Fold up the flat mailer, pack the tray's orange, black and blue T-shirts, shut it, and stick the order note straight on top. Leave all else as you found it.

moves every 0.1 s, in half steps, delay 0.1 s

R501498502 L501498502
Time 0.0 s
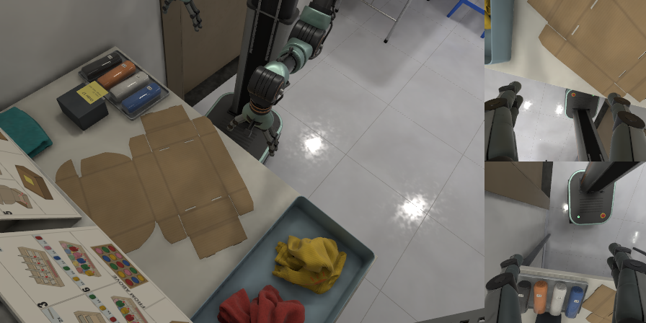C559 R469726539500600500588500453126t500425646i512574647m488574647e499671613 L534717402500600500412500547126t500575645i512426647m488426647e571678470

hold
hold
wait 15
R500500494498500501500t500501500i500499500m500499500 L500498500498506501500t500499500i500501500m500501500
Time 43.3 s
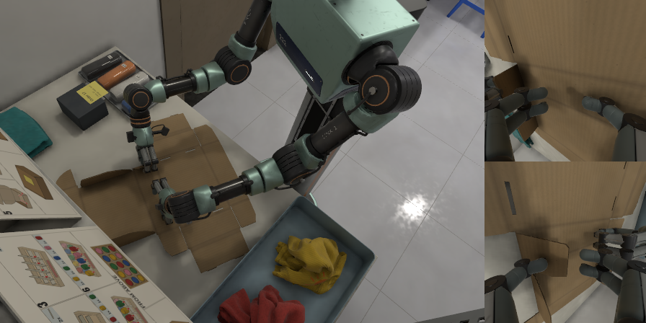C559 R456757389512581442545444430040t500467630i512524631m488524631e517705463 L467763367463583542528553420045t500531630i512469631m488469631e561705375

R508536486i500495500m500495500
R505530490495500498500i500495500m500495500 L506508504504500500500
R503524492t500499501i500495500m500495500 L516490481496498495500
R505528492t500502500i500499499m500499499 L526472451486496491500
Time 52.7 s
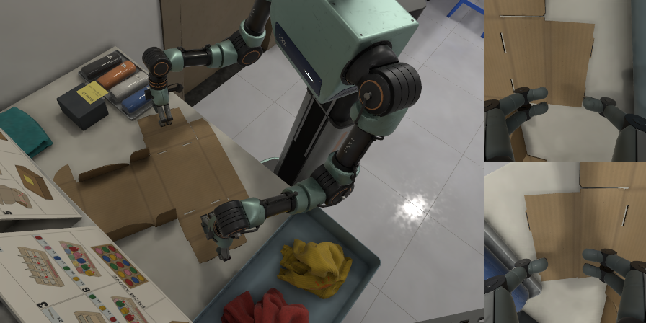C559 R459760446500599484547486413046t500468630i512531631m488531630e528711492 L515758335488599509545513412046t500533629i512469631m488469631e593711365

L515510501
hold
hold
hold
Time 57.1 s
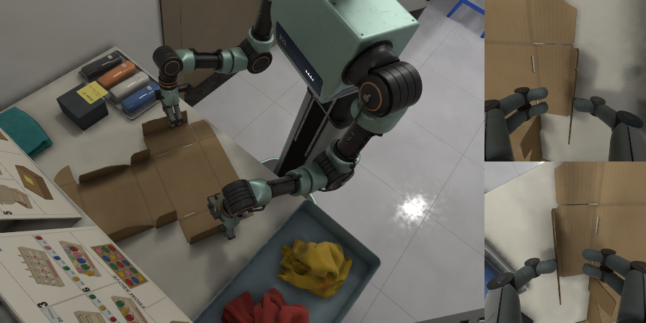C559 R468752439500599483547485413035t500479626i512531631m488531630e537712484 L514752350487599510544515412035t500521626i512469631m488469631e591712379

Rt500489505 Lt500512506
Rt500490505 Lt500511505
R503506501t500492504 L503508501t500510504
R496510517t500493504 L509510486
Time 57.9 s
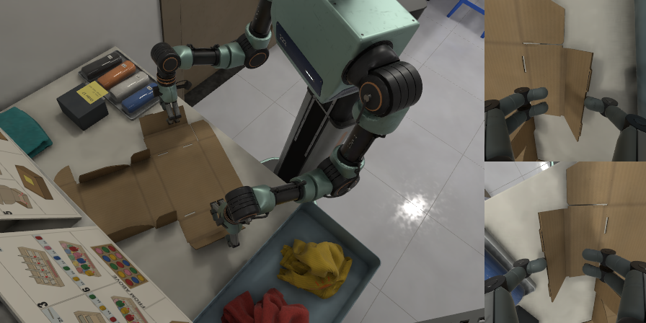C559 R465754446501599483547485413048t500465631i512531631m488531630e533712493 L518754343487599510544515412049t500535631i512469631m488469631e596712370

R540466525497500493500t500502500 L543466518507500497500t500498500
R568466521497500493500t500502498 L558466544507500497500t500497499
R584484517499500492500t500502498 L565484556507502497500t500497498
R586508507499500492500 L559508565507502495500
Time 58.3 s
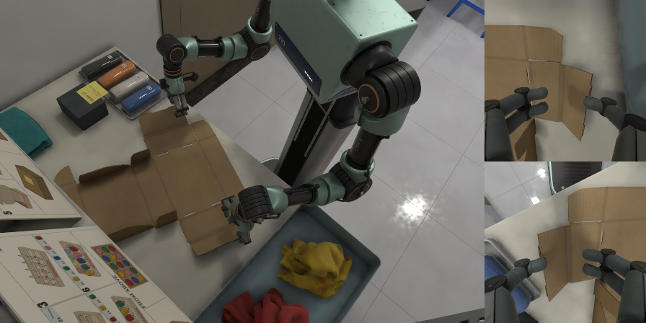C559 R477749450506598482545481413046t500467630i512531631m488531630e540711500 L529749350489598515544518412047t500533630i512469631m488469631e606711371

R578528496500500494500 L543528563505500496500
R561550485 L524550557
R543562477 L507560547502500499500
R524544484 L500542528
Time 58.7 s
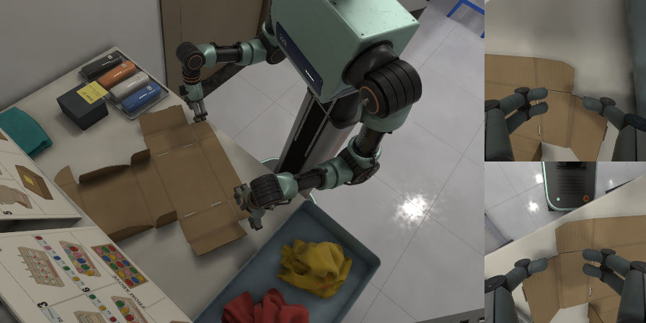C559 R491759448509598482545480413046t500468630i512531631m488531630e555711494 L535758362491598518545520413046t500532629i512469631m488469631e610711387

L500516511
hold
hold
hold
hold
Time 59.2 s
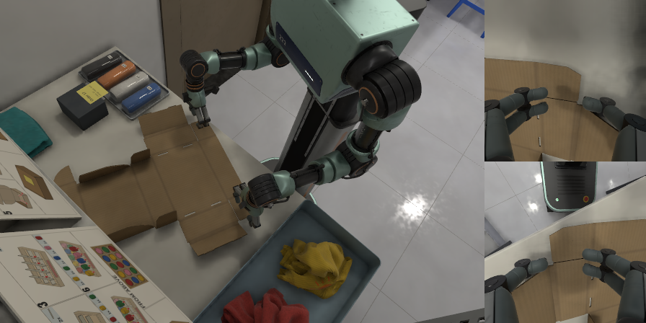C559 R492761447509598482545480413046t500468630i512531631m488531630e557711493 L535761363491598518545520413046t500532629i512469631m488469631e610711389

R500500500
L499500498
hold
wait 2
R501508502t500504500i500495500m500495500 L503508501t500493500i500505500m500505500
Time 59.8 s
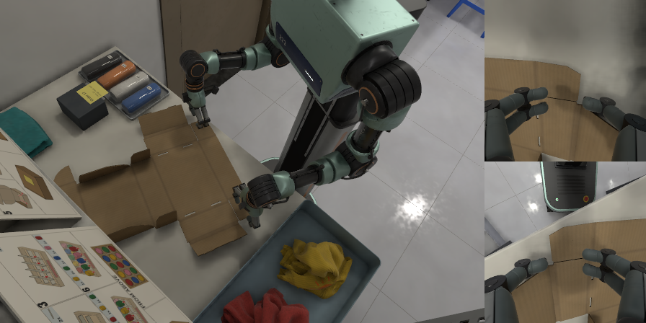C559 R491761447509598482545480413046t500468630i512531631m488531630e557711493 L534761363491598518545520413046t500532629i512469631m488469631e610711389

R499518503 L503518501
R499524503t500504500i500495500m500495500 L504524499i500505500m500505500
R499522503500500500500t500501500i500499500m500500501 L502522499t500500499i500501500m500501500
R501520502t500506498i500496498m500496499 L502520499t500494498i500506498m500506498
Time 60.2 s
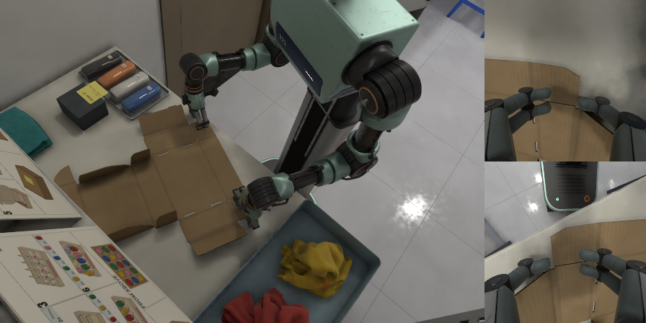C559 R491765447509598482545480413037t500472630i512526631m488526631e556711494 L535765363491598518544520413034t500525629i512474630m488474631e610711388

R501518502t500502500i500498500m500498500 L503518501t500501500i500502500m500502500
R503518501t500505498i500495498m500495498 L503516501t500493497i500508497m500508497
R502514499t500511495i500489496m500489496 L501514502t500503501i500499501m500500501
R504508494t500501500i500498500m500498500 L498510505t500502501m500499501
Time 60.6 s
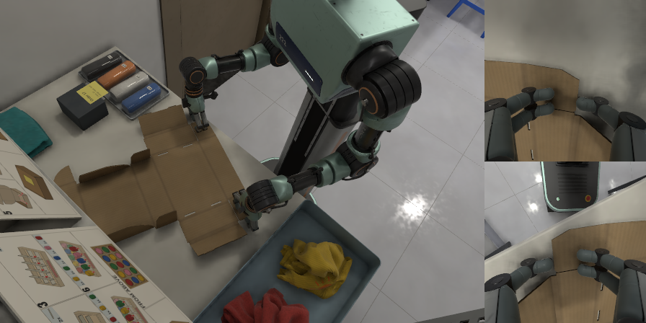C559 R491769447509598482545480413026t500478627i512520629m488521629e556711494 L535769363491598518545520413025t500521627i512479629m488479629e611711388

R508504488t500497502i500504502m500503502 L496504512t500504503
R509502486t500493504 L493504516500500500500t500503503
R509504486t500494504 L492504518t500502503m500499500
R506506489t500496504 Lt500501503
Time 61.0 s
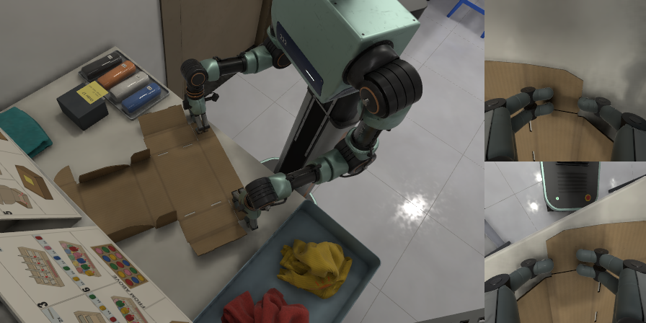C559 R492768445508598483545481413032t500474628i512524630m488524631e558710491 L534769364491598516545519412033t500527628i512476630m488477631e609711392

Rt500498504 L495506510t500500503
R504500494 L497500508t500498503
R504492494t500500504 L497492508t500498503
R505486496t500502503 L498484507t500496503
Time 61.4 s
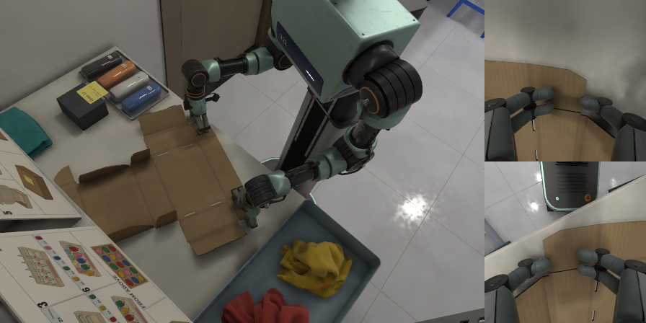C559 R492767445509598483545481413035t500471631i512524631m488524631e559711489 L533768365491598517545519413034t500527630i512476630m488476630e608711393

R503478497 L500478504
R505468496t500502499 L500468506t500499499
R506462493497500499500t500502498 L497462510503500501500t500500498
R508458488495500498500 L495458515505500502500
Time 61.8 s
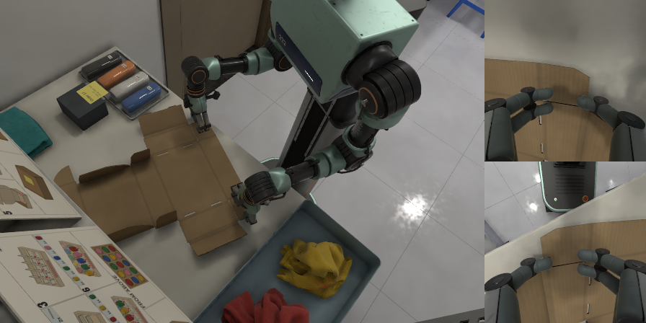C559 R493762443509598482545479413033t500474631i512524631m488524631e559710488 L533762367491598518545520413031t500525631i512476630m488476630e607711395

R509460484494500496500t500501498 L492460518506500504500
R511462479492500495500t500500499 L489462521508500505500t500500499
R513464473486500492500 L489466526513500506500
R516468470482500492500 L487470528518500508500
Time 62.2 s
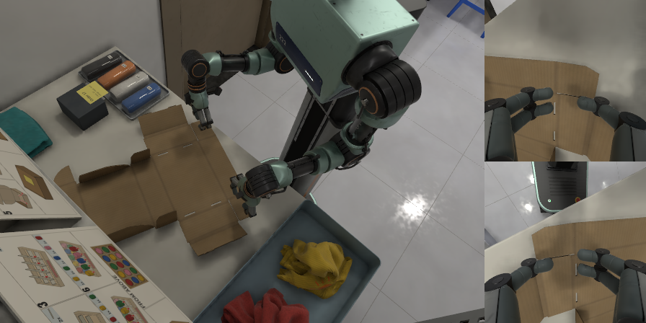C559 R495754439513596475544472414032t500475630i512524631m488524631e559710485 L530754371487596524544527414032t500525630i512476630m488476630e606710396

R516474470482500492500 L486474529518500508500
R512486482489500494500 L493484520513500506500
R504494494
L501498502
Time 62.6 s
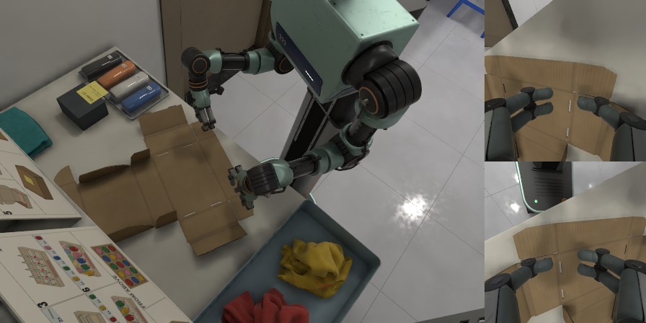C559 R498751435517593468542464417032t500475630i512524631m488524631e559710485 L528751375484593533543536417032t500525629i512476630m488476630e606711395

R499500503 L501500497498500501500
R493506516506500504500 L508506486492500497500
R488512530514500508500 L517512472484500493500
R485518538516500507500 L520518464484500493500
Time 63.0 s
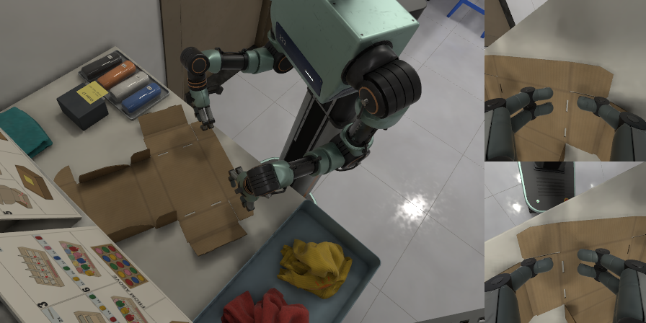C559 R496752438515595472543468416032t500475630i512524631m488524631e559710486 L530752372486595527543531415032t500525629i512476630m488476630e606711395

R483522539511500506500 L522520462490500495500
R482520537 L519520465
R486516531 L516516470497500499500
R494508517 L511508483
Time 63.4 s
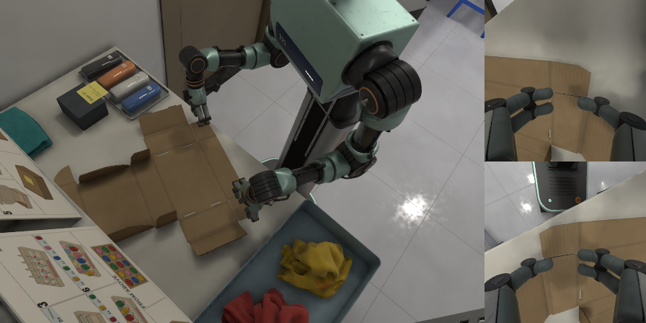C559 R492756445512596477544474414032t500475630i512524631m488524631e555711495 L533756365488597523544526414032t500525629i512476630m488476630e611711387

R498502507500500500500 L505502496
hold
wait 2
R502500499
Re503492497 L500500500e500492500
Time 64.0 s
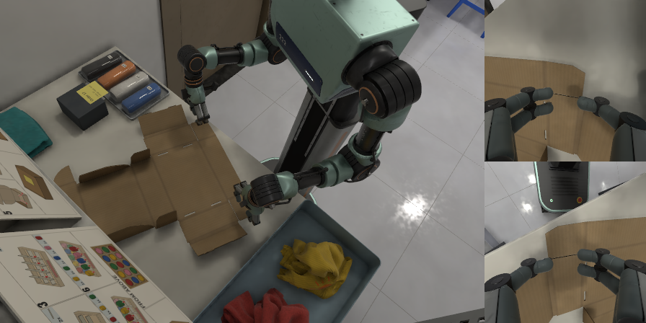C559 R492757446512596477544474414032t500475630i512524631m488524631e554711496 L534757364488597523544525414032t500525629i512476630m488476630e611711386

Re504484499 Le501484502
Re504476499 Le501476502
Re504472499 L503500501e503470503
Re502466499 Le503466503
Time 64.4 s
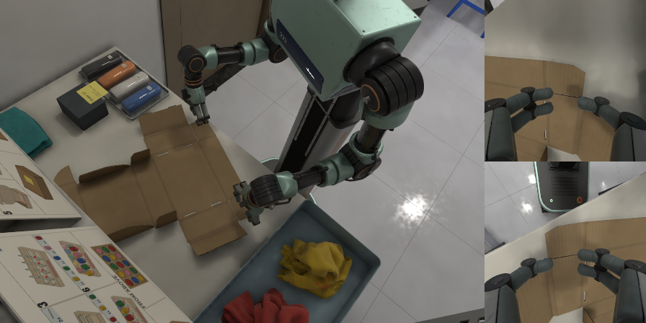C559 R492757446512597477544474414032t500475630i512524631m488524631e555706496 L534757364488597523544526414032t500525629i512476630m488476630e612706386

Re502462499 Le501462504
Re502460499 Le501460504
Re502458499 Le499458503
Re501458497 Le499458503
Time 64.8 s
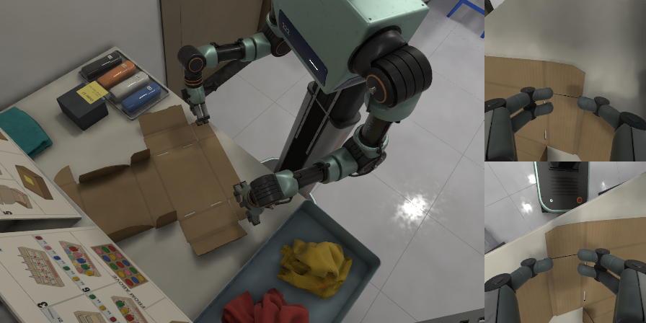C559 R492757446512596477544474414032t500475630i512524631m488524631e555700496 L534757364488597523544526414032t500525629i512476630m488476630e612700386

Re499458498 Le496458501
Re499458496 Le496458501
Re497458497 Le496458500
Re496458495 Le496458500
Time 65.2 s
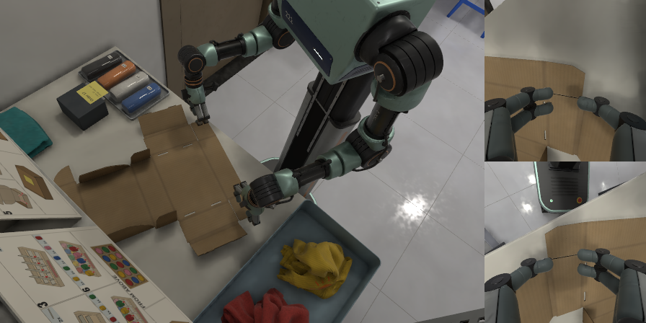C559 R492757446512596477544474414032t500475630i512524631m488524631e554689496 L534757364488597523544526414032t500525629i512476630m488476630e611689387

Re496464495 Le496464500
Re497470497 Le496470500
Re497478497 L501496502e496478500
R503496501e497482497 Le497482499
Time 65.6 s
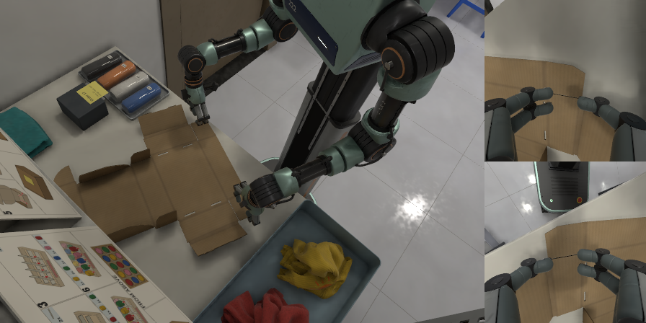C559 R492757446512596477544474414032t500475630i512524631m488524631e553683495 L534757364488597523544526414032t500525629i512476630m488476630e610683386

Re499488498
hold
hold
hold
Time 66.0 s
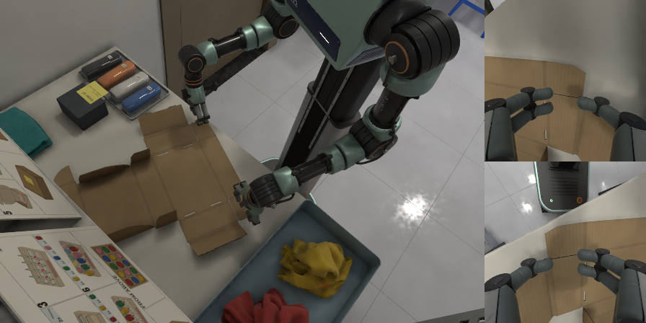C559 R492757446512597477544474414032t500475630i512524631m488524631e553681495 L534757364488597523544525414032t500525629i512476630m488476630e609681386

R503514501505500507500t500493500i500507500m500507500 L503514501494500500500t500507500i500493500m500493500
R503532501510500513500 L503532501485500501500
R504540500511500517500 L503540501481500501500
R503538501510500515500 L503538501481500501500
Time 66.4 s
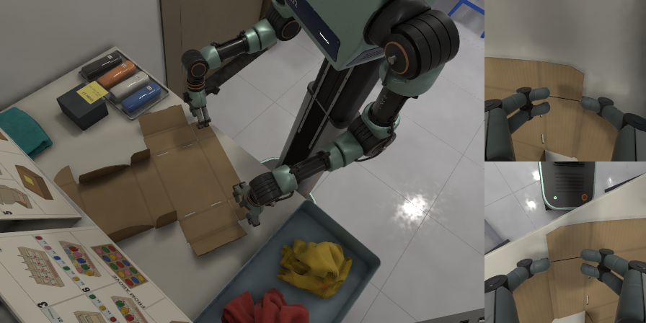C559 R492762446505598482546482413044t500469630i512530631m488530631e556681492 L534762364488598515544519412044t500531629i512470631m488470631e608681390

R502526499506500510500 L503528501487500501500
R500516500 L501518502
R502512499 L500510500
R500512500 L500510500
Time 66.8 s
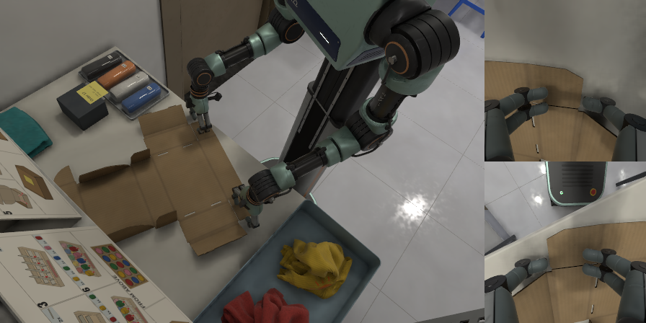C559 R492767446500599484546486413046t500468629i512531631m488531631e557681489 L534767364488599509544514411046t500532629i512469631m488469631e607681392

R502512499 L500510500
R502510499 L501510502
R504504494 L498506507
R508502488 L497502514
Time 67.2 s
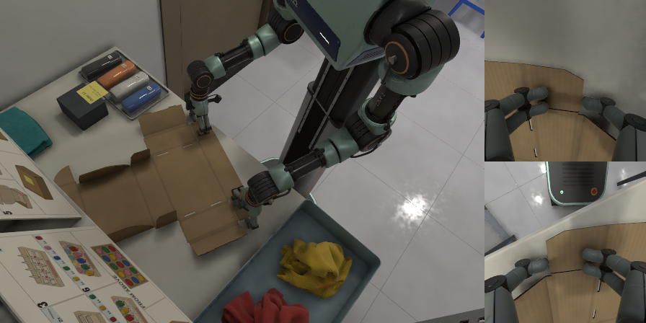C559 R492769445500599485546486413046t500468629i512531631m488531631e557681489 L534769364488599509544513411045t500532629i512469631m488469631e606681392

R509502486 L494502517
R509502486 L495502519
R508504486 Lt500497501
R506502489t500505501
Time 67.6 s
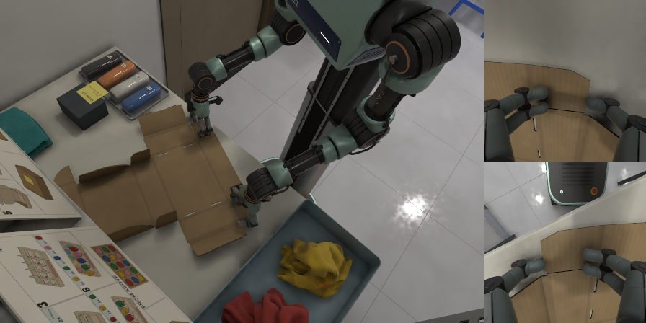C559 R493769444499599486547488412051t500463629i512531631m488531631e558681487 L533769366488599508544513411051t500537629i512469631m488469631e605681394

R507496491t500507501 L498496511t500493500
R507488491t500508500 L498488511t500491500
R505482492t500510499 L497482510t500490499
R505476492t500512498 L497476510t500488498
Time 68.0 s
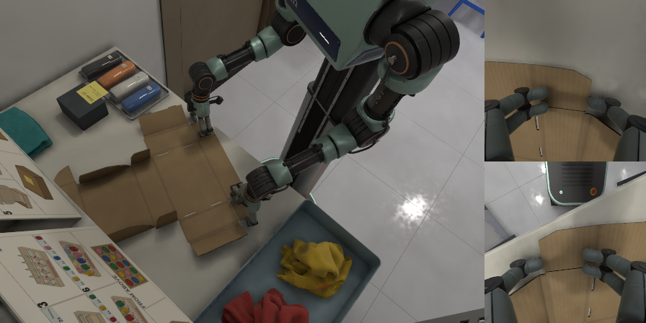C559 R493767443500599485547487412052t500461632i512531631m488531631e559681487 L533767366488599508544513411052t500539632i512469631m488469631e606681395

R507470491t500513497 L496470512503500503500t500487497
R509468490495500498500t500514496 L497468514505500502500t500486496
R509478490t500514495 L496478512t500486495
Rt500514495 Lt500485495
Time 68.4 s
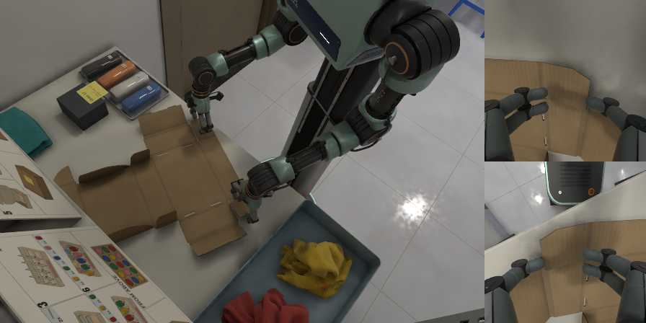C559 R493761443500599484547486413050t500464631i512531631m488531631e561680487 L532761367487599509544514411050t500536631i512469631m488469631e607680396

Rt500514495 Lt500486495
Rt500514495
R507502491497502497500 Lt500486496
Rt500514497
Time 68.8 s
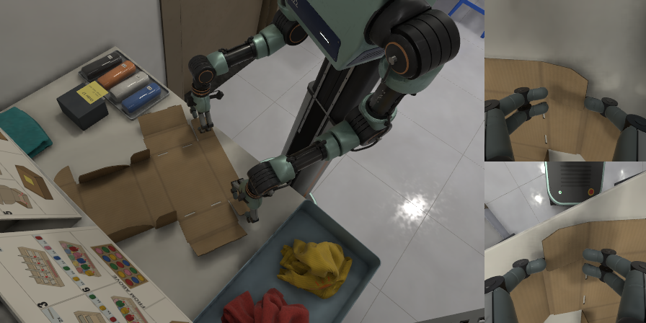C559 R493761443500599485547487413048t500466629i512531631m488531631e561680487 L532761366488599509543514411048t500534629i512469631m488469631e607680396

R509502490 Lt500486497
Rt500514498
R511494485 L494494517505498502500
R515478477493500494500 L490476525508498503500t500486498
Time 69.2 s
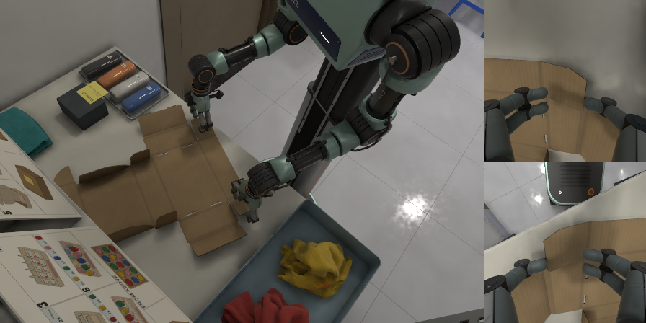C559 R493760443500599485547487413047t500467630i512531631m488531631e561680487 L532760366488599509544514411047t500533629i512469631m488469631e607680396

R518466469488500492500 L486466531513500506500
R520466464482500492500 L484466536518500508500
R522474463481500490500t500511499 L483474539521500509500
R522480463480500488500t500506502 L483480539521500509500t500494501
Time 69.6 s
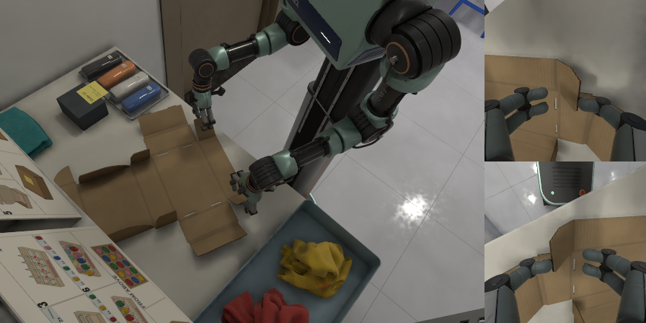C559 R496752438504597476547477415036t500478625i512531631m488531631e563679486 L530752372483597518542524413035t500521625i512469631m488469631e608680398

R518488474486500491500t500500504 L488488530516500507500t500500504
R512496487492500495500t500495505 Lt500505505
Rt500492505 Lt500508506
R504504500t500489505 Lt500511506
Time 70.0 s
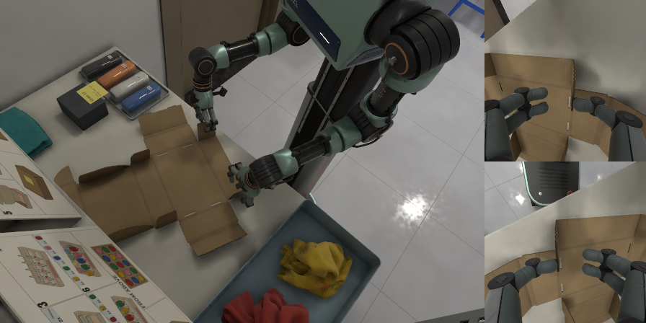C559 R497750434507595470546470416034t500479626i512531631m488531631e563679486 L528750375480595524542530414034t500520626i512469631m488469631e608680398

R501510508502500499500t500488506 L505508496499500498500t500512506
R493516520507500502500t500489505 L512516482494500496500t500512505
R488524530510500503500t500491505 L517524472492500495500t500510504
R485530534507502502500t500493504 L517528468494500496500t500507503
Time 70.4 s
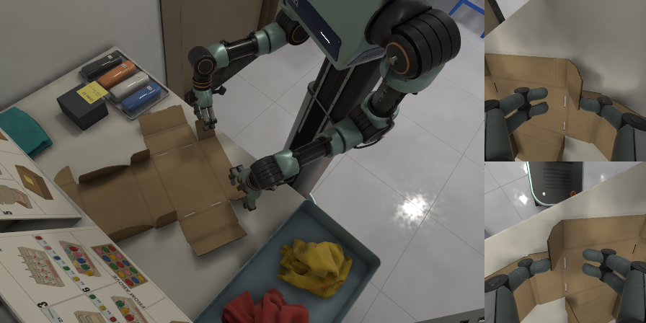C559 R496751438506596474546475415046t500468629i512531631m488531631e562680488 L530752372482596520542526413046t500532630i512469631m488469631e609680397

R485528534503502501500t500497502 L517528468t500503502
R487522533t500500501 L517522468t500500501
R490514525t500502499 L515514477t500498499
R497506514t500503498 L508506488t500497498
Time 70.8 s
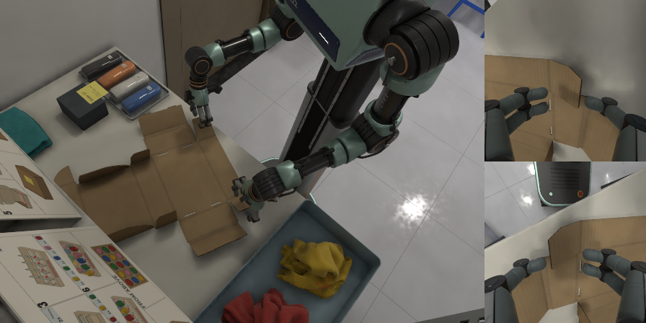C559 R492757444505597475546476414048t500466632i512531631m488531631e558681494 L533757365483597519542524413048t500534631i512469631m488469631e612681390

hold
R501500502
hold
R500506500501500497500 L501506502501500497500
R503516497502500495500 L500516506504498494500
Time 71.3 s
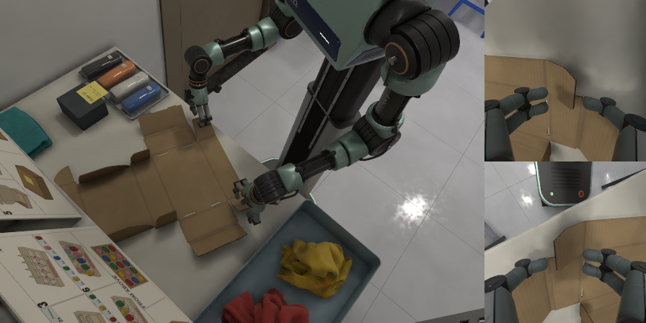C559 R492757445505597475546476414046t500468630i512531631m488531631e557681494 L533757365483597519542525413046t500532629i512469631m488469631e611681389

R505520492503500490500 L498522511505498492500
R509518486503500490500 L494518517506500493500
R510512481500500494500 L491510521505500496500
R515504477499500496500 L490504523504500499500
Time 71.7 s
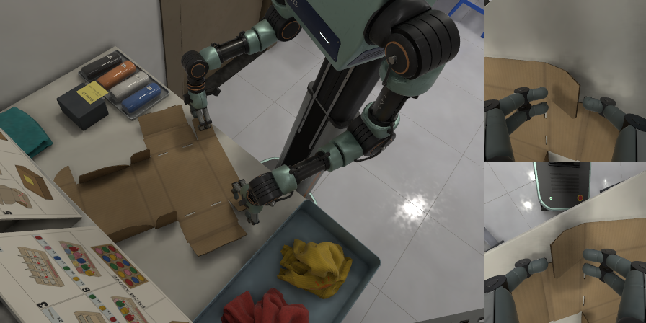C559 R493761443510597477544475414046t500468630i512531631m488531631e555681492 L533761367487597522544525414046t500532629i512469631m488469631e608681389

R513492478495500498500 L490494525504500500500
R513480478492500497500 L492480524506500504500
R515470477490500495500 L490470525508500505500
R517462472487500494500 L488462530514500508500
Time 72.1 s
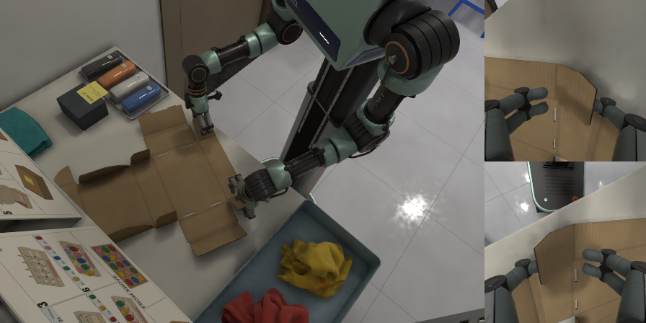C559 R496759438514595473543470415046t500468630i512531631m488531631e556681488 L530759372486596526544529415046t500532629i512469631m488469631e606681392

R517468472481498490500 L486468531521500509500
R514480475476498488500 L489480526524500512500
R512492480473500487500 L491490521527500513500
R511494483473500485500 L492494518529500514500
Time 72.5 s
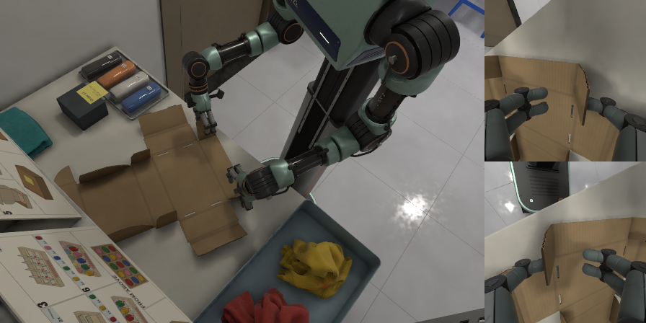C559 R499754432519591462542458420046t500468630i512531631m488531631e556681490 L527754378481591538542542420046t500532629i512469631m488469631e607681391

R512496476476500488500i500498499m500498499 L488496524524500512500t500499501i500502500m500502500
R518498463482500492500t500505499i500495498m500495498 L482498537516500509500t500495500i500505499m500505499
R522506457487500494500t500507498i500493498m500493498 L479506545511500506500t500493498i500507498m500507498
R522518462490500495500t500504499i500497499m500497499 L482520541508500505500t500496499i500503499m500503499
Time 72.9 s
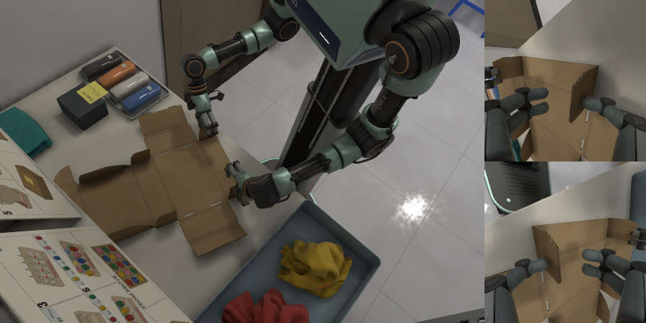C559 R502753426527581448537442428044t500468629i512529630m488529630e554682492 L524753383473581552538558428044t500532630i512471630m488471630e607682388

R517530468492502497500t500502500i500498501m500498501 L485530534508500505500t500497499i500503500m500503500
R514536475492500497500t500501500i500498501m500498501 L489534526508500505500t500498500
R512536482492500497500t500502500m500497500 L494536517508500503500t500498500i500503500m500503500
R508532488495500498500t500503499i500496499m500496499 L496532512505500502500t500497500i500503500m500503500
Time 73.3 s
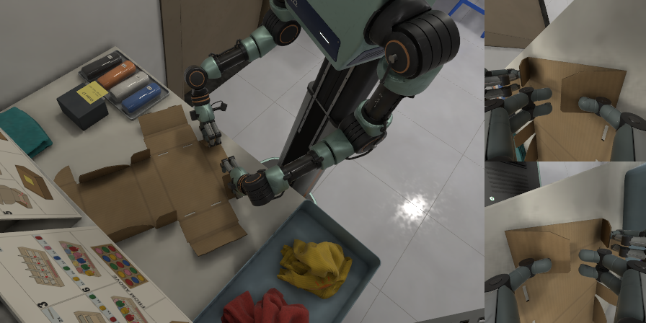C559 R506759419530576443535435432034t500474628i512525630m488525630e552682486 L520759391470576557535564432033t500526628i512475630m488476630e602682390

R505524492t500504499i500496499m500496499 L497524510503500503500t500496499i500504499m500504499
R506520493497500499500t500503500i500495499m500496499 L498518511503500501500t500496499i500504499m500504499
R507520491t500503501i500496499m500496499 L496520512t500496500i500505499m500505499
Rt500503501i500496499m500496499 L496520512t500497501i500505499m500505499
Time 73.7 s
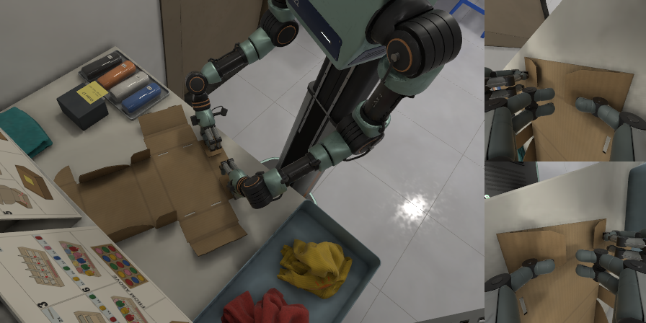C559 R506762418529576442536435432024t500479625i512520629m488520629e550682486 L520762392470576557534565432023t500520625i512480629m488480629e600682389

R508518488t500504502i500496500m500495500 Lt500497502i500505499m500505499
Rt500504502i500495500m500495500 Lt500497502i500505499m500505499
Rt500503502i500495500m500495500 Lt500497502i500505500m500505500
Rt500503501i500494499m500494499 Lt500497501i500505499m500505499
